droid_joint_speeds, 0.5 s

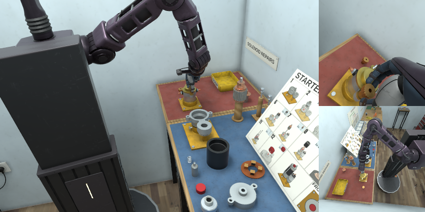R joints 32 135 -115 115 52 30 31, 74 -501 115, 0 0 -100, 99 -14 0, 25, tips 12 21 104, 20 58 105, 5 58 105, -9 34 55, -18 33 49. Torso joints 711. Base. Camera -776 -179 645, 81 -16 -56, -27 -96 -11

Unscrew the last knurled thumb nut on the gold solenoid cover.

[0.01, 0.01, -0.01, 0.01, 0.01, 0.00, -0.01, 0.79, -0.001, 0.007, 0.000, -0.001, -0.009, 0.000, 0.000, -0.010, 0.000, 0.000, 0.000, 0.002, 0.000, 0.000, 0.000, 0.000, 0.000, 0.000, 0.000]
